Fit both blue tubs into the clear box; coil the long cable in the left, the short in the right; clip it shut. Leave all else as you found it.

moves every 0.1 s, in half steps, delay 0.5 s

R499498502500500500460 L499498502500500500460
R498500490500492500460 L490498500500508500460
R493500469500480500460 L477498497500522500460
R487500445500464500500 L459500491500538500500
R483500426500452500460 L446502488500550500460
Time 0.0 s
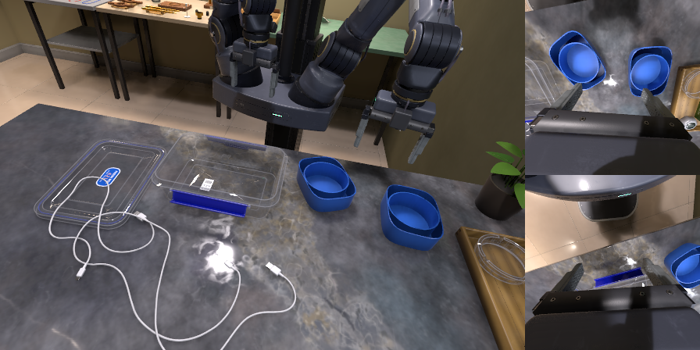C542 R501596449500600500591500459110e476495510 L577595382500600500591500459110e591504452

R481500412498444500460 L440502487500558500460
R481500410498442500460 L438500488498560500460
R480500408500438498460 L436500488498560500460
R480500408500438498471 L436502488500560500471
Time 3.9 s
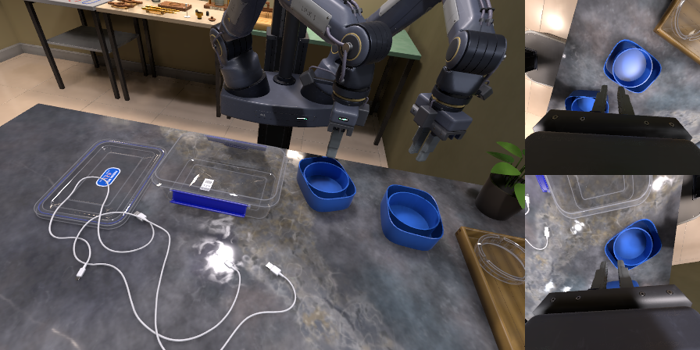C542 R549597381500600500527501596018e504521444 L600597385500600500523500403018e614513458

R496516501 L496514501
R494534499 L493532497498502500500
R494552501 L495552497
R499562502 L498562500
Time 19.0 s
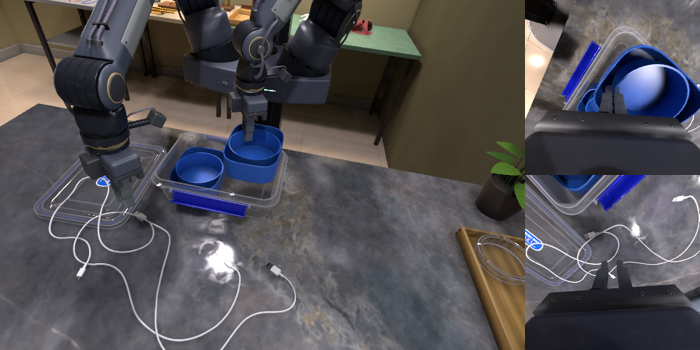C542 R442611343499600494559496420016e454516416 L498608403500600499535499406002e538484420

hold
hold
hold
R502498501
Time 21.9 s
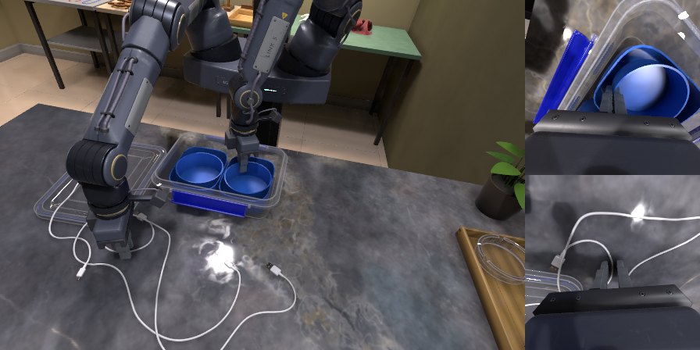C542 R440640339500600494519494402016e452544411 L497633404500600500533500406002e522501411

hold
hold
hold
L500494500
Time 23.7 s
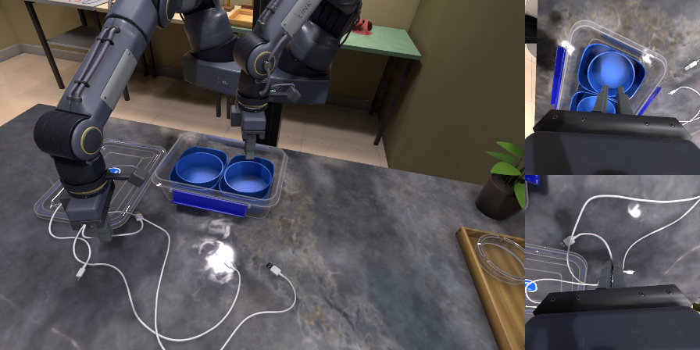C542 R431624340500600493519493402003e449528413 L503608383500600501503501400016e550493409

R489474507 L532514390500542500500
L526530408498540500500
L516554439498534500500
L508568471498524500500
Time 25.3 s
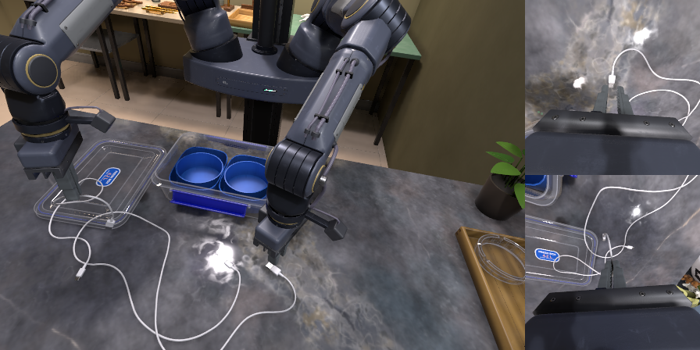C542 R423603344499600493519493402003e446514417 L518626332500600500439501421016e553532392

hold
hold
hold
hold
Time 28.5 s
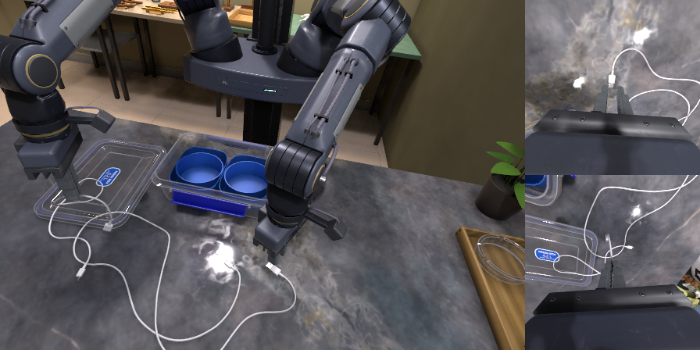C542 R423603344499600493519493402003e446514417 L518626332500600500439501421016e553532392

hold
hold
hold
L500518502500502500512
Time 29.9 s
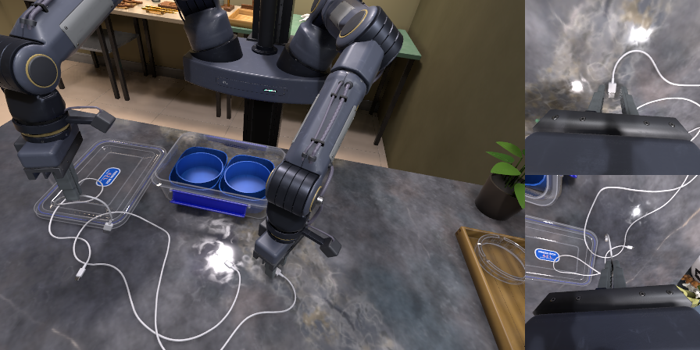C542 R423603344499600493519493402003e446514417 L518638331499600500437500423028e552541391

hold
hold
hold
hold
hold
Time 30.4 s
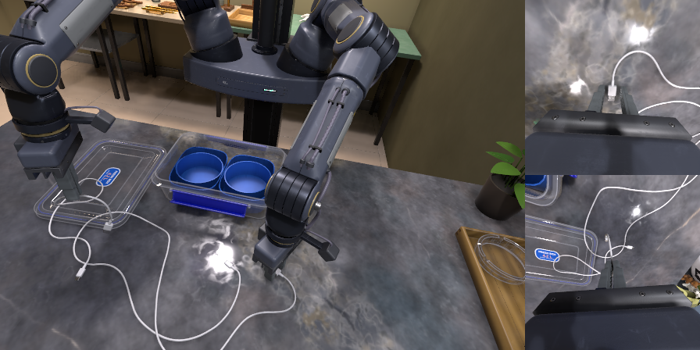C542 R423603344499600493519493402003e446514417 L518640332500600500437500423028e552542391

hold
hold
R495488522 L498474509
R492478543 L497446515498502500500
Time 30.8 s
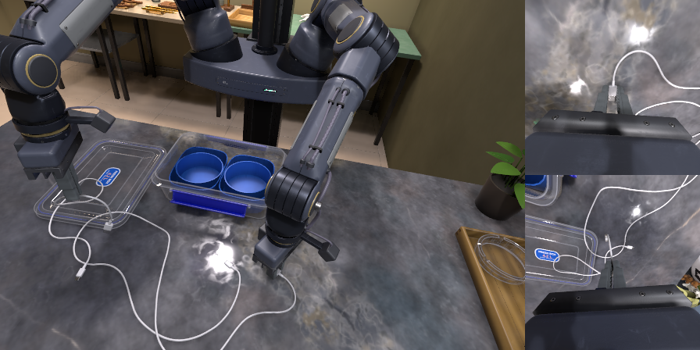C542 R423603344499600493519493402003e446514417 L518640332500600500437500423014e552542391

R491476560 L496414526e522430505
R491482566 L494400534500506500500e528420514
R488492571 L489398548502516500500
R487500575 L485404565502524500500
R485504575 L478428591500526500500
R485504575 L475452611500528500500
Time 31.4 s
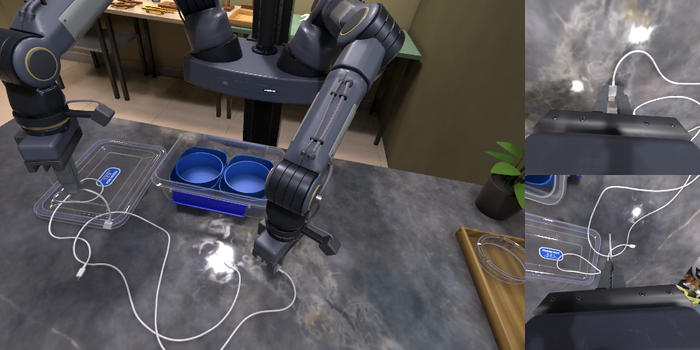C542 R422600349500600493519493402003e447505421 L518632333499600499436499423014e555531392

R487504569 L473478621502528500500
R487508560 L470494626502528500500
R488518538 L470502626500526500500
R488528517 L471506622500528500500
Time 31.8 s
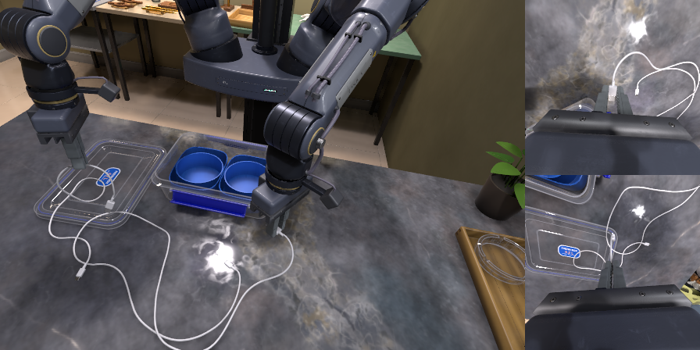C542 R419599364499600493519493402003e445494428 L515612345499600499427499432014e561511398

R484534504502500500500 L477530604502528500500
R475534498504500499500 L483558576502526500500
R466536496506500499500 L490582545502518500500
R460536495504500501500 L496588519500510500500
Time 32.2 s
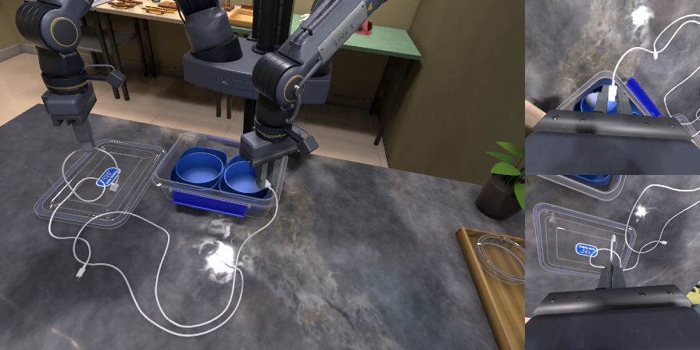C542 R416601378499600493519493402003e443489433 L509608370500600499414499448014e561499405

R460538495504500501500 L499576504
R462538497504500499500 L500558502498494500500
R464540496504500499500 L497546505500454500500e471528488
R466540496 L496538509500412502500e458518497
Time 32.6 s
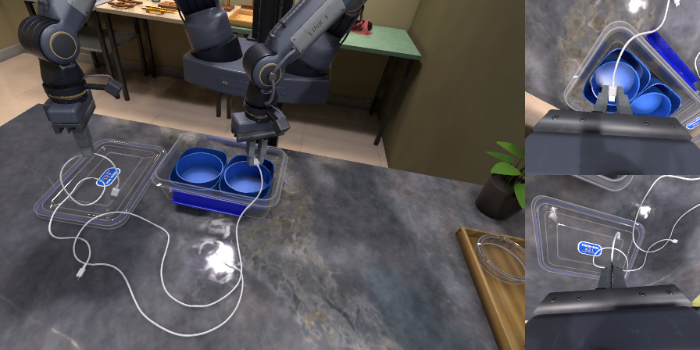C542 R412609378500600495519495402003e439496429 L504616390500600500406500466014e554501404

R468542495 L494526510500392500500e450504506
R470544497 L492512508500388500500
R472548496500500500500 L489504507500386500500
R474546496 L491500504500388500500
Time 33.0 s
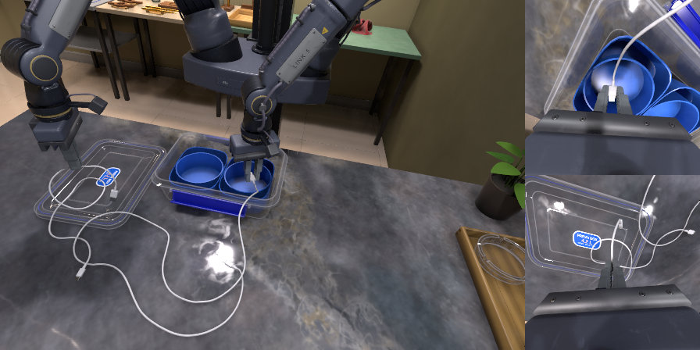C542 R403617377500600499519499402003e433505424 L504632391500600500407500462014e547509399

R477542497 L490498502500388500500
R481534498 L490498500500388500500
R487520499 L491500498500386500500
R496506501 L493500496500386502500
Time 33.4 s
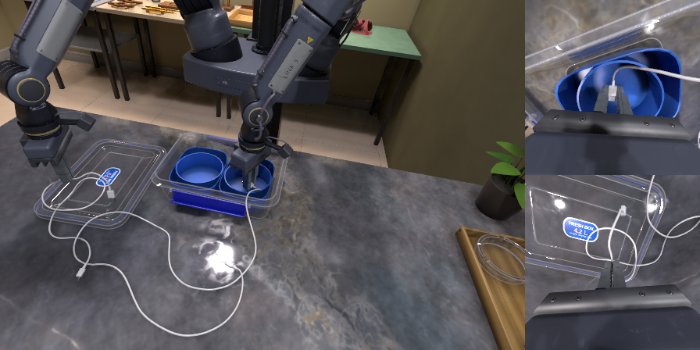C542 R396627376500600500519500402003e428515421 L502637393500600500462500408014e536508402

L494498493500388502500
L494498491500390500500
L496498491500390500500
L500498492500388500500
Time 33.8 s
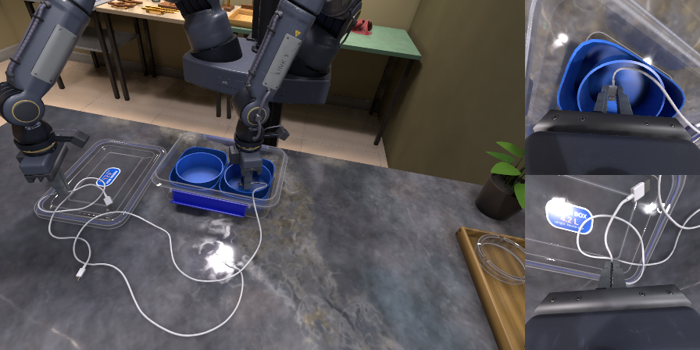C542 R391636375501600500519500402003e424523420 L500637393500600500544500410014e526506407

L504498491500386502500
L504500491500386502500
L506500490500386500500
L509498494500388500500
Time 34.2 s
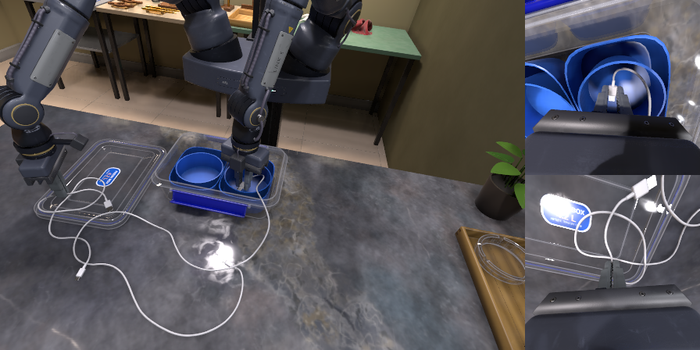C542 R391636375501600500519500402003e425523420 L498637391500600500596500471014e519505410

L509498496500388500500
L512498497500390500500
L512498497500388500500
L513500501500386502500e480506513
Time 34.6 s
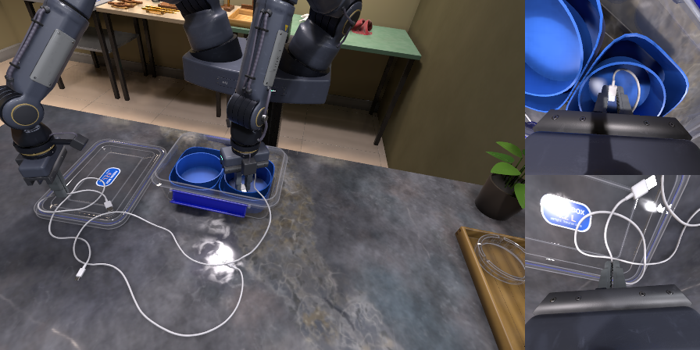C542 R391636375501600500519500402003e425523420 L499637389500600500585500553014e513505414

L513500503500388502500e480506513
L514498505500388500500e474508519
L512498509500388500500
L511500510500388500500
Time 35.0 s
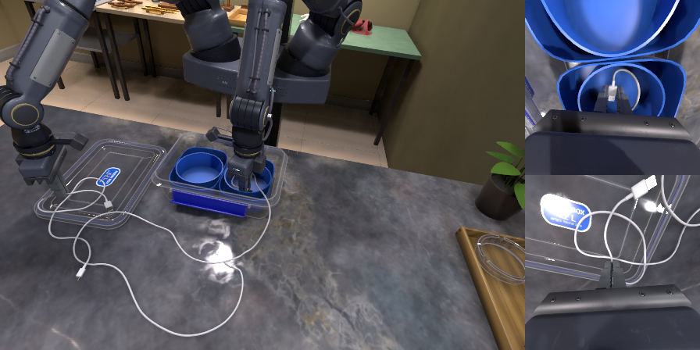C542 R391636375501600500519500402003e425523420 L501637387500600500517500599014e507506418

L507500511500386500500
L505500511500396500500
L504498509500436500500
L503498503500478500500
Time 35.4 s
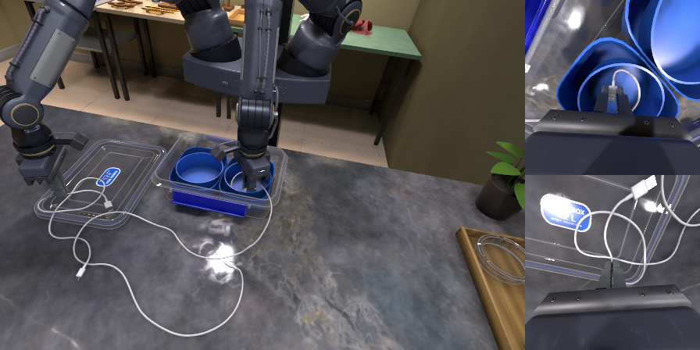C542 R391636375501600500519500402003e425523420 L503637388499600500438500579014e502507422

hold
L500500502500500500500
hold
hold
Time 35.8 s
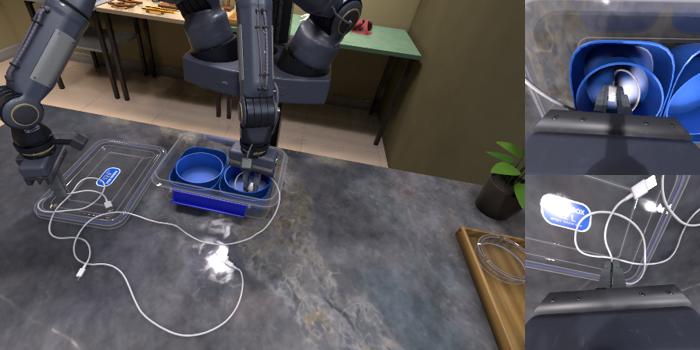C542 R391636375501600500519500402003e425523420 L504637390500600500401500512014e495510427

hold
hold
R504496501 L504498499
hold
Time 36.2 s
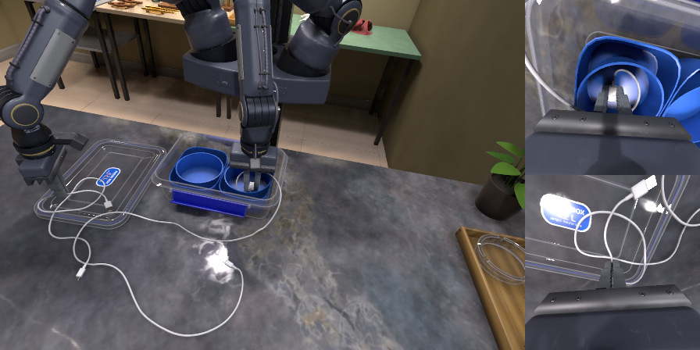C542 R391636375501600500519500402003e425523420 L504637390500600500400500508014e495510427

hold
hold
R502498501500500500525 L502500501500500500510
hold
hold
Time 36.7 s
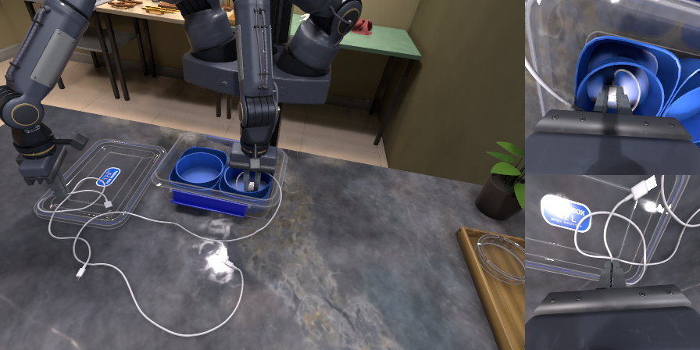C542 R391636375501600500519500402003e425523420 L504637390500600500400500508014e495510427

hold
hold
hold
hold
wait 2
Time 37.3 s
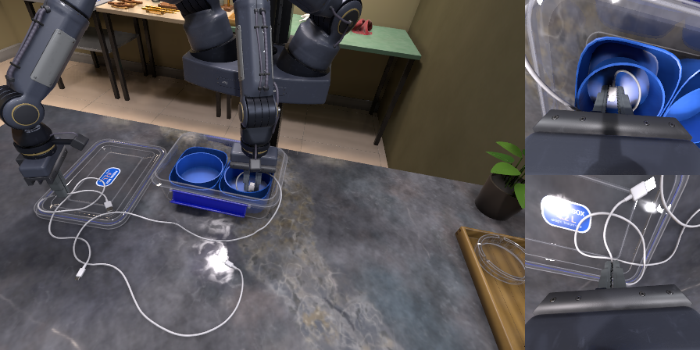C542 R391636375501600500519500402008e425523420 L505637390500600500400500508024e495510427

hold
R502486501 L500490502
R502464501 L500474502
R500436502500494502500 L495450497
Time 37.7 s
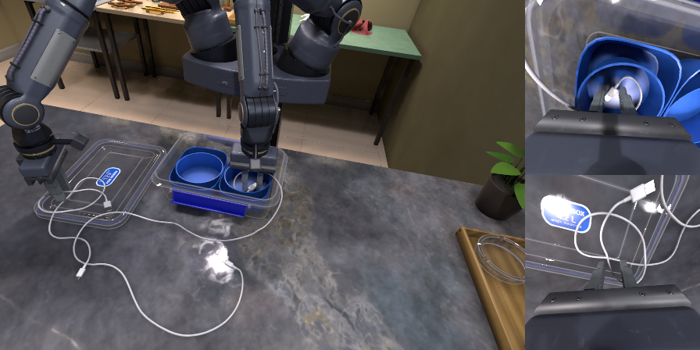C542 R391636375501600500519500402028e425523420 L505637390500600500400500508024e495510427

R500410502500484500500 L484428485
R514400505500470500500 L480422484500524500500e488468546
R532406515500458500500 L488432493500570500500e505464530
R560430527500450500500 L498450500500602500500
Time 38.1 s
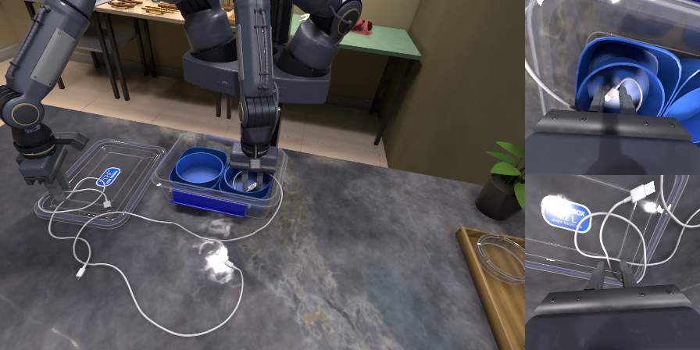C542 R391634374501600500519500402028e425520421 L504636390500600500400500508024e495508428

R589462539500448500500 L504466501500614500500
R608488547502448501500 L504482501500612500500
R610498548502448501500 L502494501500612500500
R612498550500446500500 L500498500500614500500
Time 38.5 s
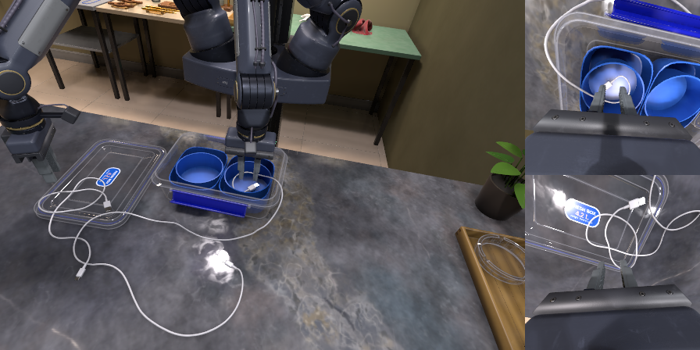C542 R393616375500600500534499406028e428505426 L501622387500600500402500521024e495500436

R610498548500448500500 L502498501500612500500
R612498550500446500500 L502498501500616500500
R610498550500448500500 L502500501500614500500
R596504543500454500500 L500498500500610500500
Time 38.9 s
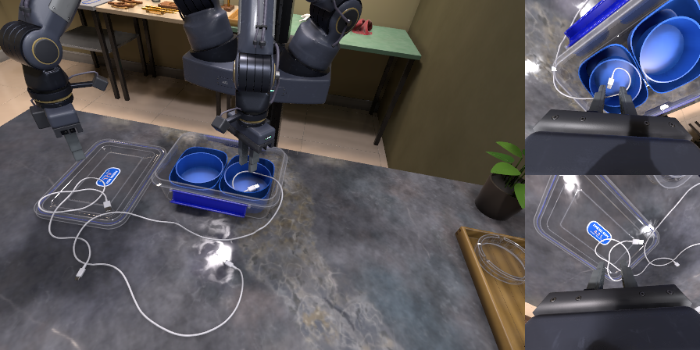C542 R412609383500600500568500426028e436492433 L501615387500600500450500587024e504493433

R580514537502464500500 L500498502500614502500
R553530525502478500500 L500498502500614502500
R526544512 L502500501498612500500
R509552504500498498500 L500500502498614500500
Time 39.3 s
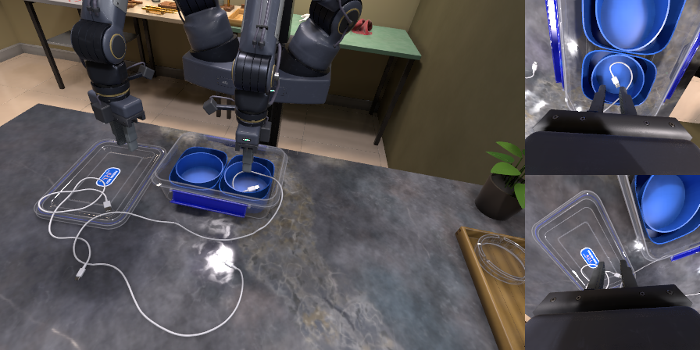C542 R435609394500600500591500458028e444484438 L501615387500600500532500595024e512490427

R502548501 L500500502500612500500
R500534502 L500498502500614498500
R500514502 L500498502500612498500
L500498502500612500500
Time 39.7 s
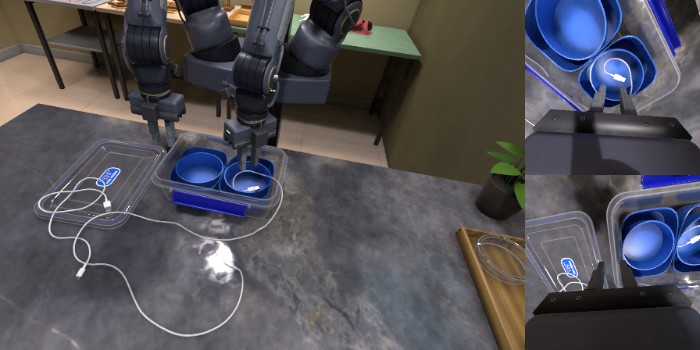C542 R450614400500600500598500480028e450486435 L501615387499600500592501539024e521489422

L502498501500612500500
L502500501500612500500
L500500502500614500500
L500498502498614500500
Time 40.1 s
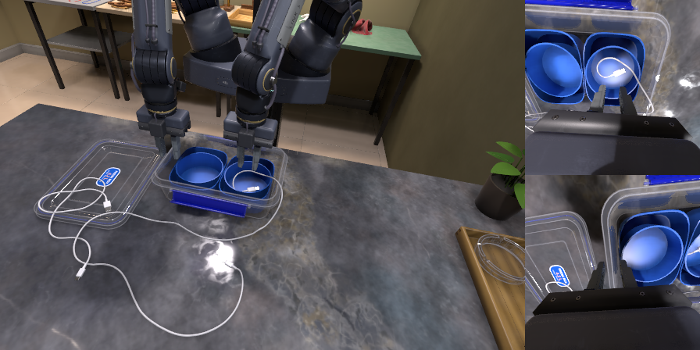C542 R451623400500600500598500481028e450491430 L501616387500600500590500456024e529490417

L500498502498614500500
L500500502500612500500
L500500502500614500500
L500502502500616500500
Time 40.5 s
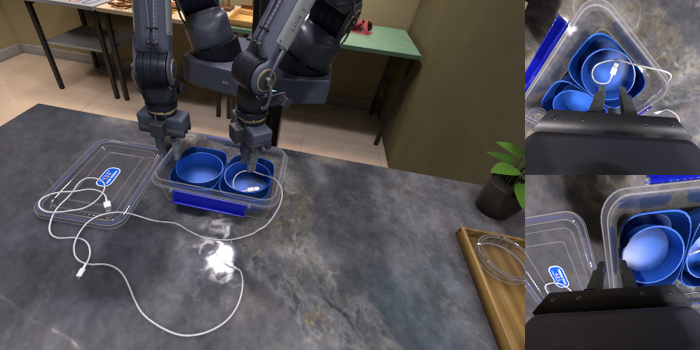C542 R450623400501600500598499480028e450491430 L501616387500600500528500404024e538492412

L500506502500616500500
L502510508498614500500
L505514519498612500500
L505512521500586500500
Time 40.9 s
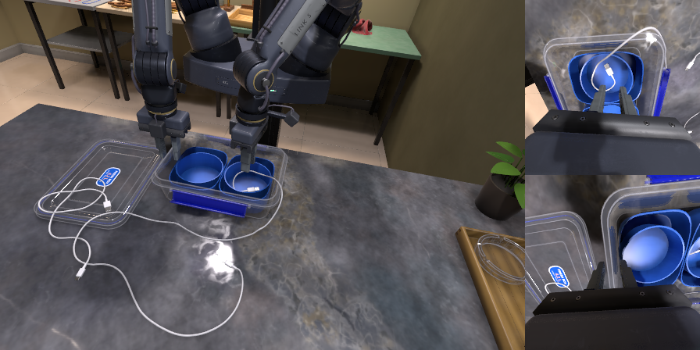C542 R450623400501600500598499480028e450491430 L501615387500600500447500415024e546496407

L503504512500542500500
hold
L499498502500500500500
L499500502500500500500
